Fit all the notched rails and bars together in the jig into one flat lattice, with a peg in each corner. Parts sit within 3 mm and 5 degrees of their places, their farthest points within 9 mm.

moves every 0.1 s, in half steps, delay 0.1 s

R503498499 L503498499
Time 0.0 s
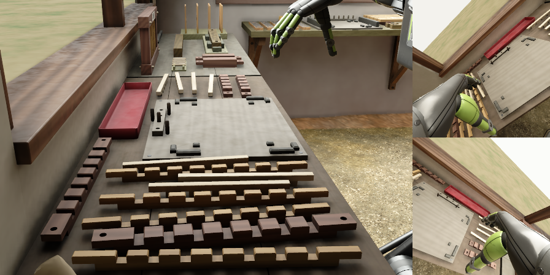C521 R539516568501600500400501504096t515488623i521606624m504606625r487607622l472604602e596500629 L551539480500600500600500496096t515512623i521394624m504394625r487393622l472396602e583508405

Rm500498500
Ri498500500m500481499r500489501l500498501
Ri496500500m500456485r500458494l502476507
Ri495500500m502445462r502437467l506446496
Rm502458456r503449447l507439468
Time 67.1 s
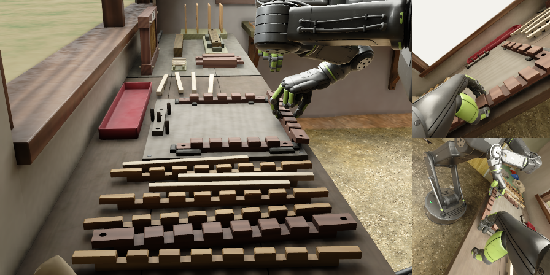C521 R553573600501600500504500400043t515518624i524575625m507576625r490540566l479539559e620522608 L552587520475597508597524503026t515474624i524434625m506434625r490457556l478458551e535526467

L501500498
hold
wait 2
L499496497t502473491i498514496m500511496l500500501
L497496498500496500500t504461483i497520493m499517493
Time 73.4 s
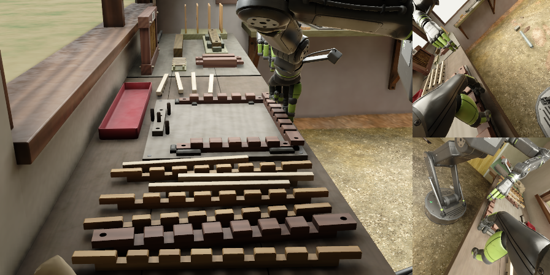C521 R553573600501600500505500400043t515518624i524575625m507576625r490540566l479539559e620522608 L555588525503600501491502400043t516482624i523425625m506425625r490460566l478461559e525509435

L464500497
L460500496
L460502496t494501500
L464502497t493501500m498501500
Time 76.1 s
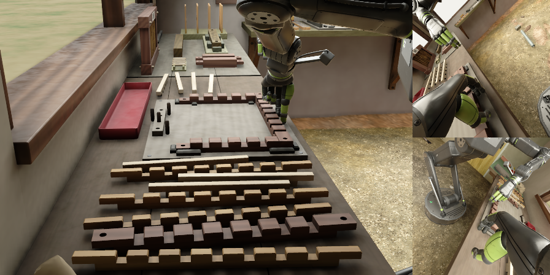C521 R553573600501600500504500400043t515518624i524575625m507576625r490540566l479539559e620522608 L550588524502600501491502400041t515481624i523425625m506426625r490460566l478461559e525507434

L488436519t500497500i500505500m500505500
L468440544499500502500t500497500i500504500
L452460565
L444480578t500497500
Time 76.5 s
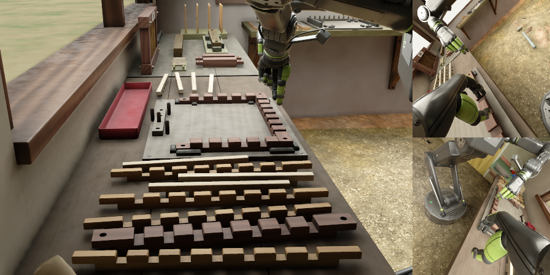C521 R553573600501600500504500400043t515518624i524575625m507576625r490540566l479539559e620522608 L547576529502600501491501400030t515477624i523432625m506432625r490460566l478461559e526500436

L440494581500500500500t500497500
L442502577499500502500t500499500i500501500m500502500
L448508569t500492498i500505499m500505498r500500498l501500499
L457514558t500498500i500502500m500502500r500500499l501500500
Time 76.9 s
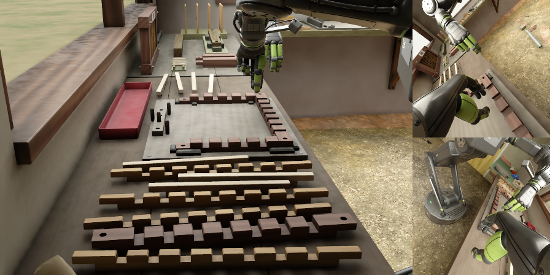C521 R553573600501600500505500400043t515518624i524575625m507576625r490540566l479539559e620522608 L534574546502600500490500400026t515474624i523433625m506434625r490460566l478461559e527509448

L465522544t500491499i500504499m500503499r500500498l500500499
L478526528t500503501i500497500m500497501r500500501l500500501e513546536
Re496504500 L490524513e509542520
L496514502i500497501
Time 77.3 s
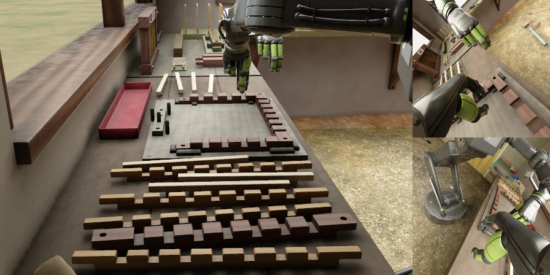C521 R553573600501600500504500400043t515518624i524575625m507576625r490540566l479539559e620522608 L526579557502600500490500400016t515468623i523437625m506437625r490460565l479461559e530518459

hold
L502498497499500502500
hold
hold
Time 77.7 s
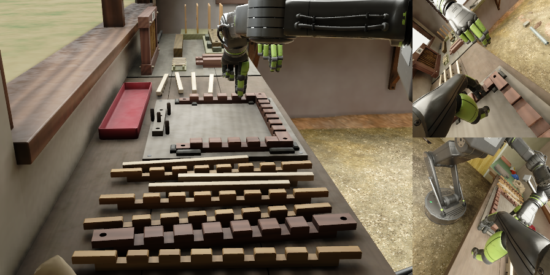C521 R553573600501600500505500400043t515518624i524575625m507576625r490540566l479539559e620522608 L525581557502600499490500400024t515473624i523434626m506434625r490460566l479461560e531521459

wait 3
L501496498
hold
L501496498
hold
hold
L501510498501500498500e502524504
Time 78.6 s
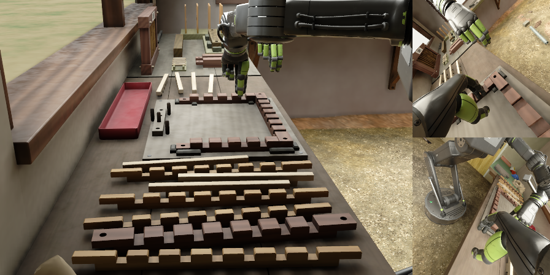C521 R553573600501600500505500400043t515518624i524575625m507576625r490540566l479539559e620522608 L525581557502600499490499400024t515473624i523434626m506434625r490460566l479461560e531521460

L503522499502500497500e503540502
L504528500e506540506
L502518504e508526510
L503510507e510520511
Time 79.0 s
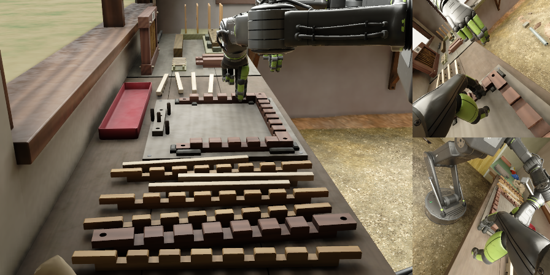C521 R553573600501600500505500400043t515518624i524575625m507576625r490540566l479539559e620523608 L525585558503600500490500400024t515473624i523434626m506434625r490460566l479461560e531527460

L501504506e508514517
L500504507m501496502e509512515
L500504507m501494502
Lm501492503
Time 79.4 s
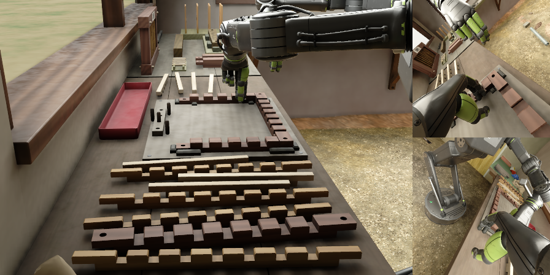C521 R553573600501600500505500400043t515518624i524575625m507576625r490540566l479539559e620523608 L526586559503600501491501400021t515473624i523434626m506439623r490460566l479461560e533529462

L501502498m500489504
L503498492m500488504
L502492485m500487505
L502478485m500488504
